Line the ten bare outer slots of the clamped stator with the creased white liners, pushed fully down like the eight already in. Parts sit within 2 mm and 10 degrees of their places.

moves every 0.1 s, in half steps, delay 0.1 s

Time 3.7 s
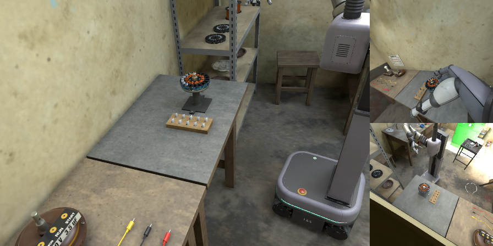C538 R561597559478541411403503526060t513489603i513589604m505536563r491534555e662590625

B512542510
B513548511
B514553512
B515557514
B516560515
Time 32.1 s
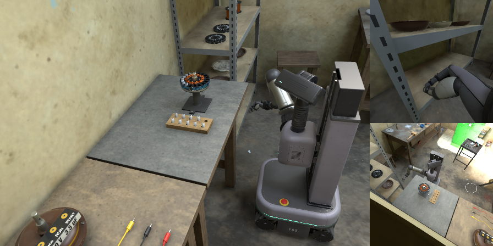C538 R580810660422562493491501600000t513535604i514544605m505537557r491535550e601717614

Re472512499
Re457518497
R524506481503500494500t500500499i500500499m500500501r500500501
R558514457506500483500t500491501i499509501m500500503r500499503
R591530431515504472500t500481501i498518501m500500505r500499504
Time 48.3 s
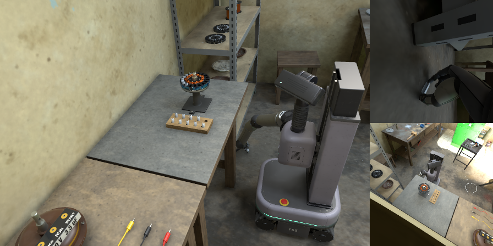C538 R576899652547588500501499600018t511517605i513559605m506537562r492533556e581793607

Rt502506499i500496500
Rt502507500i500495500
Rt502505499i501497499r500500499
Rt502507499i501495499m500500497r500500498
Rr500500497
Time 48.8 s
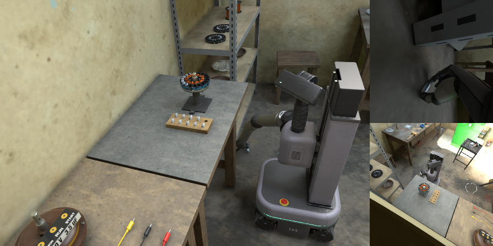C538 R576899653547588500501499600014t511520605i512557606m506537562r492533555e581793607

Rt502508499i501493499
Rm500500497r500500498
hold
R502502500m500500497r500501498
hold
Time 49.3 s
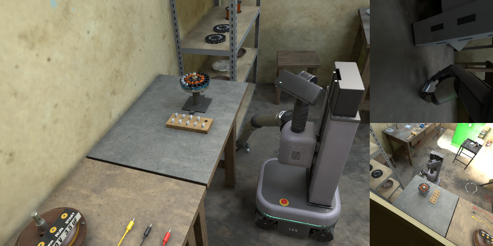C538 R576899653547588500501499600013t511521605i513557606m506537557r492533552e581793607

hold
R502498500
R502492500r500501499
R502484500500500502500
R502472502502500504500t500506498i500494498
R504452504503504512500i500495499
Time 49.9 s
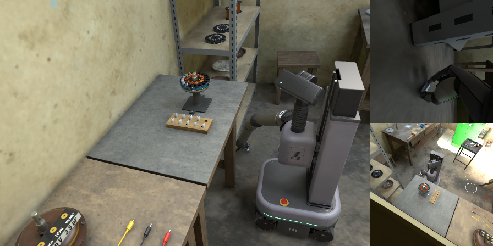C538 R576898653547588500502499600013t512521605i513557606m506537556r492535550e581791608

R511432507507510523500m500500501r500500501
R517414510510520533500
R526404513513528541500
R530402517515536547500
R534402518516538553500
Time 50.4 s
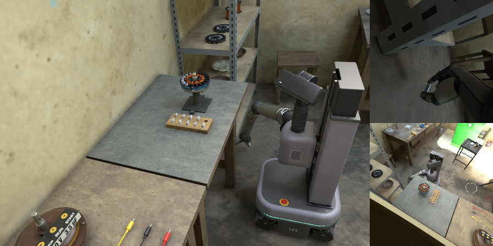C538 R578883655529596502513494599012t512522604i512558606m506537557r492535551e583774618

R537406520513534557500e625412554
R537410522511526561500i501493498
R533424520507512560500t500506499r500500499
R526440517506500554500m500500499
R521452512506490550500e595462499
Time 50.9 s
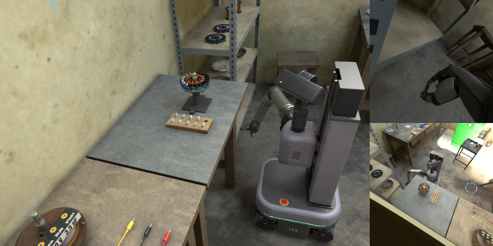C538 R584864660489599508534496594012t511522604i513557605m506537557r492535550e610756628

R522450516508482553500e540444493
R529438527513478557500t500506499
R543426541515480559500i501495499
R548422549512486555500t501505499m500500501e515450490
R549422557509490543500r500500501e493454491
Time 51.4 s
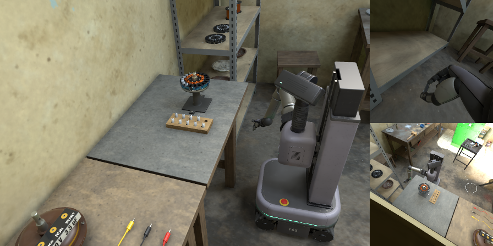C538 R589852666451586512523500597012t511521604i513557605m506537556r492535550e624746627

R545424563508494531500e475458493
R536434564504498520500e475466493
R526442566
R517456560500500504500
R510466553
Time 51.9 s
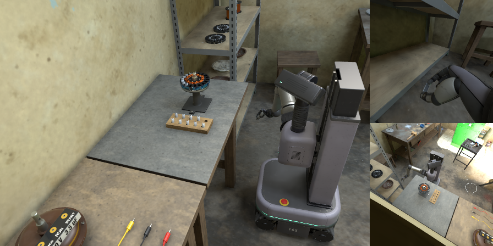C538 R596838679436576513520500598012t511521605i513557605m506537557r492535551e621737625

R503478542
R499484530
R498492518
hold
hold
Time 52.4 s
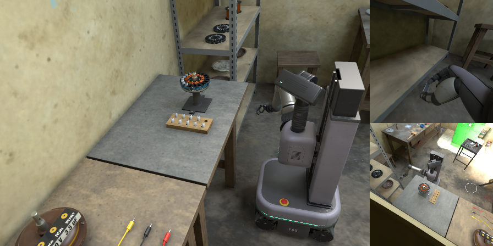C538 R597834686436575513519500598012t511521605i513557605m506537557r492535551e621736625

R500498500
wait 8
R500500498
hold
hold
hold
hold
R500494500
R500488500e502492500
R498480500e502482500
R498472498e502474502
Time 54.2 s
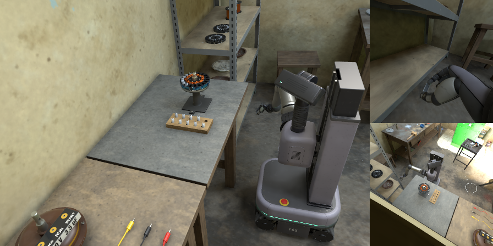C538 R597834686436575513520500598012t511521605i513557605m506537557r492535551e621736625

R500464498e502466502
R500456500e502460500
R500448500e500452498
R500442500e496446498
R500436498e496440498
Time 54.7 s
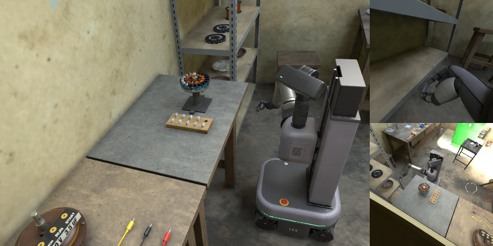C538 R597827686436575513520500598012t511521605i513557605m506537557r492535551e621729625

R500438498e498440500
R500438498e500440500
R500438500e500442500
R500440500e500444500
R500442500e502446500
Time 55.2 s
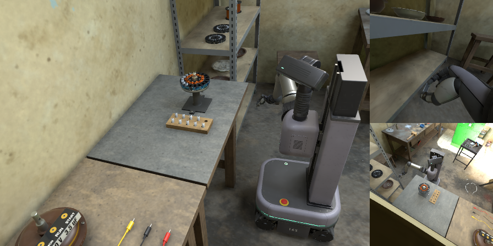C538 R597814686436575513520500598012t511521605i513557605m506537557r492535551e621716625

R500446500e502448500
R500448500e502450502
R500444498e500446500
R498444498e500446500
R498444498e500448500
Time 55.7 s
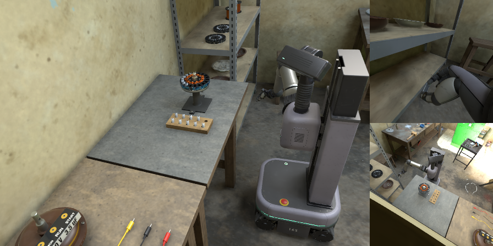C538 R597803686436575513520500598012t511521605i513557605m506537557r492535551e621705625

R500446500e502450500
R500450500e502454502
R500446500e500450500
R500450498e500452502
R500444498e500448500
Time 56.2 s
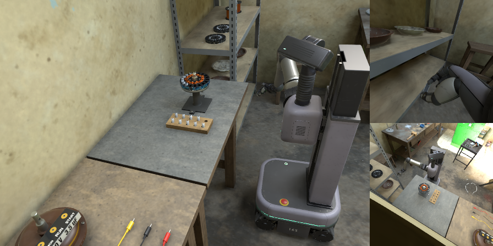C538 R597792686436575513520500598012t511521605i513557605m506537557r492535551e621694625

R500446498e500448500
R500444500e500448500
R500446500e502450500
R500450500e502452502
R500448498e502450502
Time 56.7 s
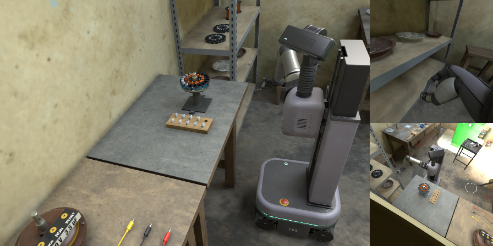C538 R597781686436575513520500598013t511521605i513557605m506537557r492535551e620683625

R498442498e500446502
R498438498e500442500
R500442498e500446500
R500446500e502450500
R500450500e502452500
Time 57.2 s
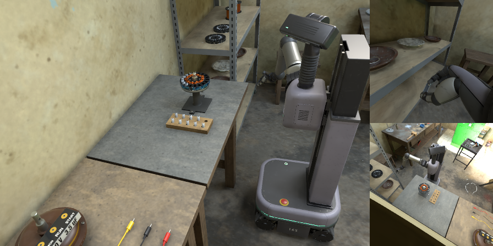C538 R597769686436575513520500598012t511521605i513557605m506537557r492535551e621672625

R500450500e502454502
R500448498e502450502
R500444498e500446502
R500440498e500444500
R500442498e500446500
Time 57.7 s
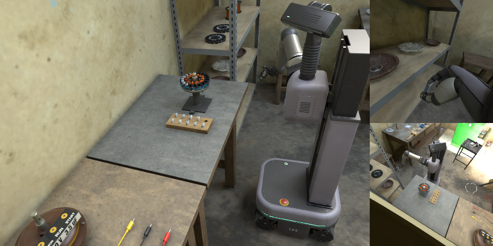C538 R597759686436575513520500598013t511521605i513557605m506537557r492535551e621661625

R498444498e500448500
R498446500e502450500
R498448500e500452500
R500450500e502454500
R500454498e500456502
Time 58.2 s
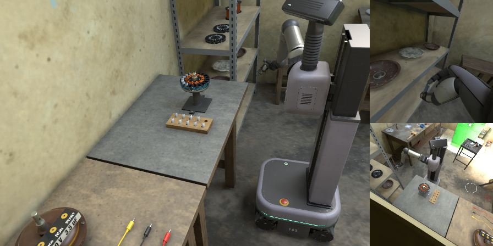C538 R597748686436575513520500598013t511521605i513557605m506537557r492535551e621650625

R500452498e502454502
R500452498e502454502
R500456498e504458504
R500462498e504464504
R500472498e504476504
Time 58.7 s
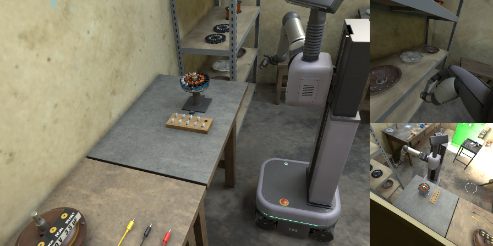C538 R597738686436575513520500598012t511521605i513557605m506537557r492535551e621640625

R500480498
hold
hold
hold
hold
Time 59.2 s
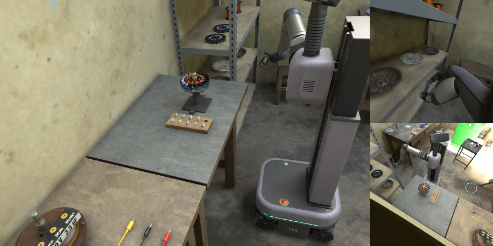C538 R597735686436575513520500598013t511521605i513557605m506537557r492535551e621637625

R498496500
R498492500e502494502
R498482500e502484502
R500470498e502472502
R502458498e500460500
R500444498e500448498
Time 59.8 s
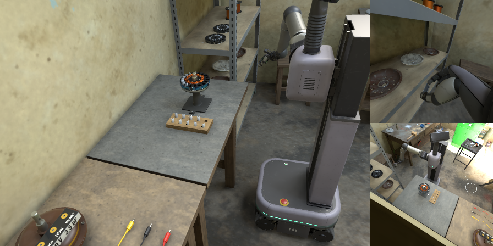C538 R597732686436575513520500598013t511521605i513557605m506537557r492535551e621634625

R500432498e496438496
R500432498e498436496
R500436498e498442498
R500446498e500450500
R498450500e502452502
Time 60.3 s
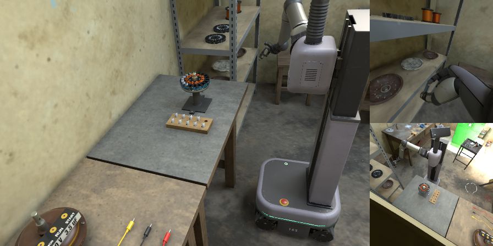C538 R597719686436575513520500598012t511521605i513557605m506537557r492535551e621622625

R498448498e502452502
R500444498e502448500
R500448498e500452500
R500450498e500454500
R500452498e500456502
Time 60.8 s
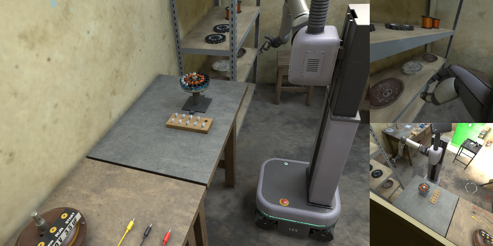C538 R597708686436575513520500598013t511521605i513557605m506537557r492535551e621612625

R498448500e500452502
R498446498e502448502
R500442498e502444500
R500442498e502446500
R500444498e500448500
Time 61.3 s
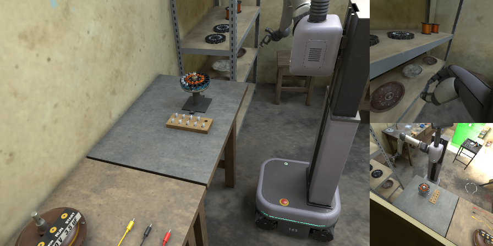C538 R597698686436575513520500598013t511521605i513557605m506537557r492535551e621601625

R500446498e500450500
R500448498e500452502
R500446498e502450502
R498448498e504450502
R498454498e504458504
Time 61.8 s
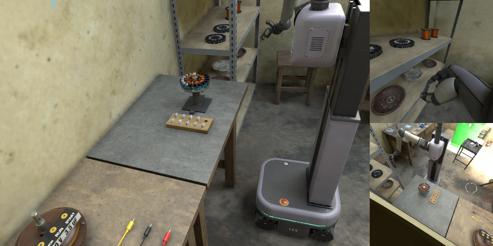C538 R597687686436575513520500598013t511521605i513557605m506537557r492535551e621590625

R498466498e504468504
R500480498
hold
hold
hold
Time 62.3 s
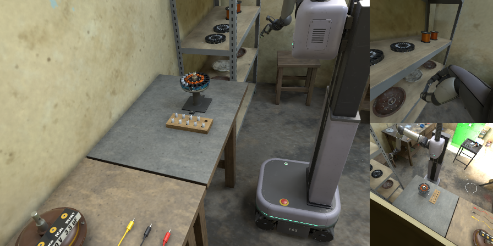C538 R597682686436575513520500598013t511521605i513557605m506537557r492535551e621584625

hold
B501505500
B503512500
B505521500
B507529500
B509536500
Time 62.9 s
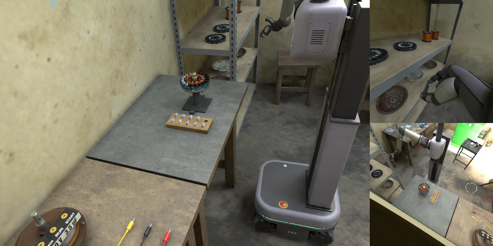C538 R594682681436575513520500598013t511521605i513557605m506537557r492535551e619584621

B511542500
B512547500
B513553500
B514558500
B516562500
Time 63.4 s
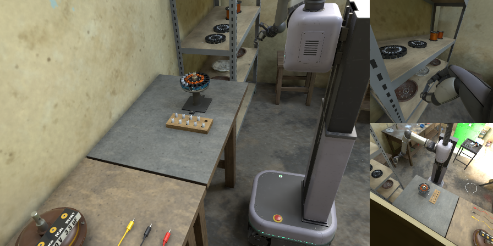C538 R581682659436575513520500598013t511521605i513557605m506537557r492535551e606584601

B517565500
B517568500
B517570500
B518571500
B518571500
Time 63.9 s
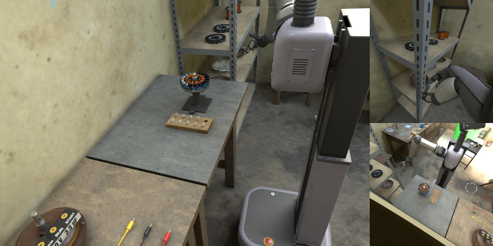C538 R562682627436575513520500598013t511521605i513557605m506537557r492535551e588584570

B517570500
B517568500
B517566500
B516563500
B514559500
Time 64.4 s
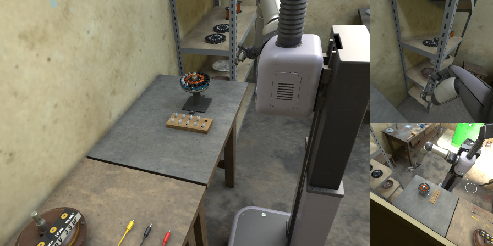C538 R542682595436575513520500598013t511521605i513557605m506537557r492535551e568584537

B513554500
B512548500
B511542500
B509536500
B507529500
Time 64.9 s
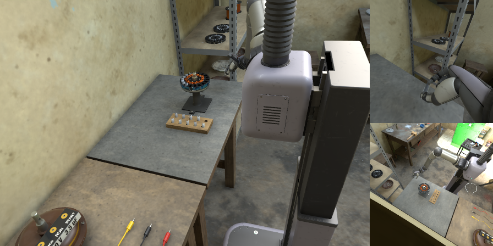C538 R528682572436575513520500598013t511521605i513557605m506537557r492535551e554584512

B505521500
B504514500
hold
hold
hold
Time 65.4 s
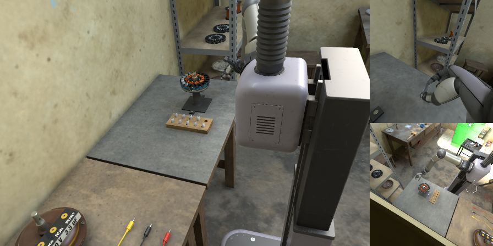C538 R524682564436575513520500598013t511521605i513557605m506537557r492535551e548584503

hold
hold
R498496496
hold
hold
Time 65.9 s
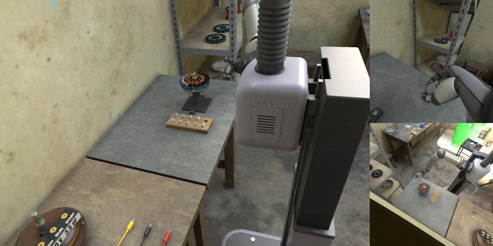C538 R524682565436575513520500598013t511521605i513557605m506537557r492535551e548584504

R502516500
R504534500500500502500
R506558501500500504500
R506570503501500506500
R507570505
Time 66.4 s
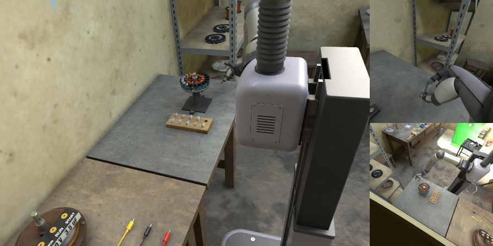C538 R524688565435575513519500598013t511521605i513557605m506537557r492535551e550588505

R506560503500500504500
R504540502
R502524498
R500512498
R500506498
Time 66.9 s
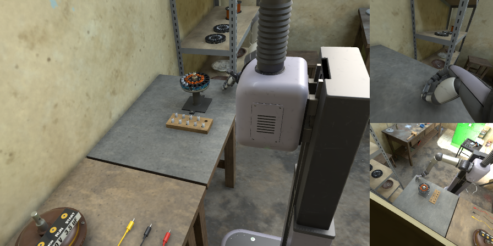C538 R525698566433573513519500598013t511521605i513557605m506537557r492535551e557601506

R500504498
hold
hold
hold
hold
hold
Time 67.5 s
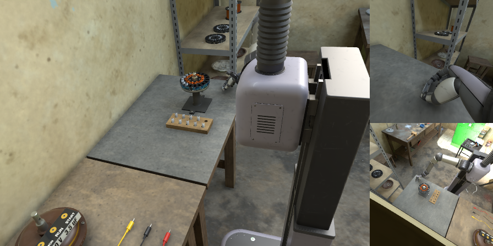C538 R525699566433573513519500598012t512521605i513557605m506537557r492535551e557602506

Ri500494499
Rt500506499
Rt500507499r500500499
Rm500500499
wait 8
Rt500503499i501497499
R498500498t501500500i500499500
Rt500498500i500502500
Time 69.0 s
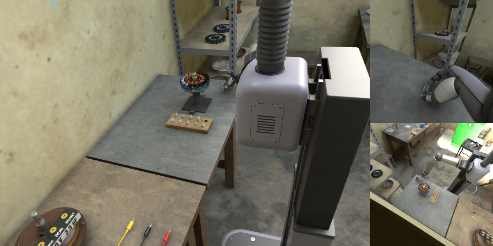C538 R525699566433573513519500598012t512521605i513557605m506537556r492535550e557602506

Rt500497500i500503500
Rt500496500i500504500
Rt500495500i500505500m500500502r500499501
Rm500500504r500499503
Rm500500505r500499504
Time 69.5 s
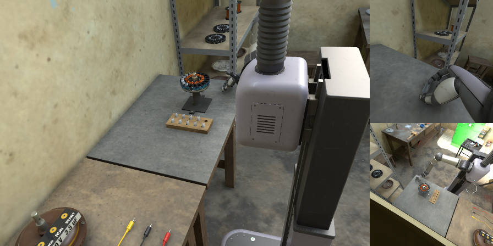C538 R525699566433573513519500598019t512517605i513562605m506536556r492535550e557602506

Rr500499504
Rm499500503
hold
Rm500500501r500500501
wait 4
R500498498
hold
hold
R500498496
hold
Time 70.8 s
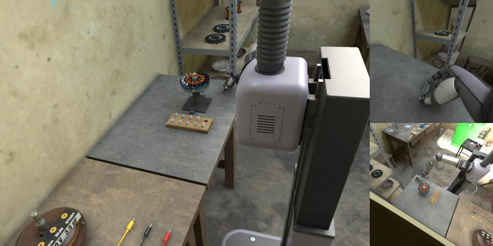C538 R525699566433573513519500598023t512515605i513564605m505536562r492534555e557602506

hold
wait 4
R498480498500498498500
R500466498499494494500
R506456497500476480500
R512460497498458464500t500505500i500496500
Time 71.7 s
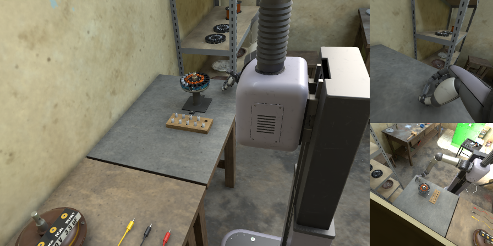C538 R525697566434574512518500598023t512515605i513564605m505536562r492534555e556599506

R518466496500440448500t500506500i500495500
R521474494505430439500t500506500i500495500
R523482489511426434500t500505500i500495500
R525488487517426434500t500505500i500495500e465474496
R520490484525424437500t500503499i500497499
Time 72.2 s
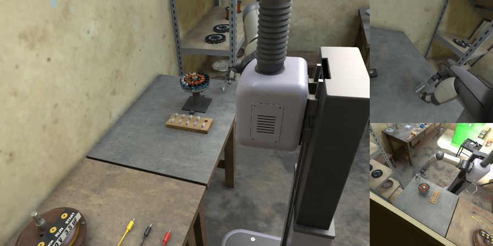C538 R530691564462592493479499598014t512521605i513558605m506536562r492534555e548590505

R516492482531424440500t501506499i501494499m500500498r500500498
R500494484538424445500t500502500i500498500m499500500r500501500
R482496486542424449500t500505499i500496499m500500499r500500499
R469498489549424454500t499498500i499502500m500500501r500500501
R463500492552426460500t500498500
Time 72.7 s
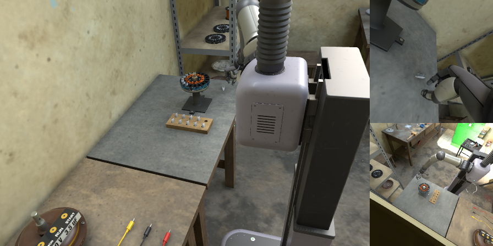C538 R533690562505600506431499572005t513527604i513552605m505536561r492534555e541585504

R463502496553430468500
R468506498549436474500
R474510499544446481500
R478514499537456488500
R484516498527470493500
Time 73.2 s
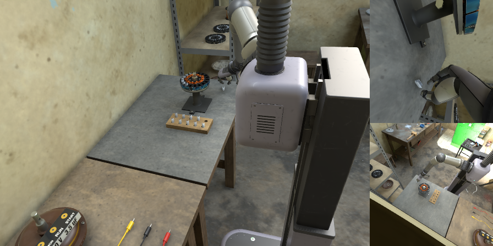C538 R527691562515588546405500531008t513525604i513554605m505536562r492534555e535586504

R490516499
R494510499508492499500
R498506498
hold
hold
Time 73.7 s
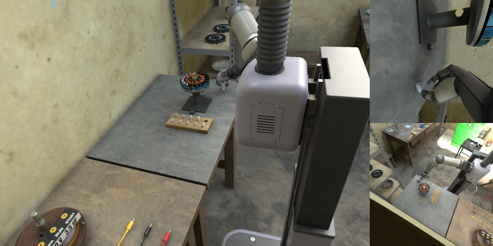C538 R524694563510581558402500518008t513525604i513554605m505536562r492534555e535590505

hold
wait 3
R500510498
R500522498
R500526498
R500522498
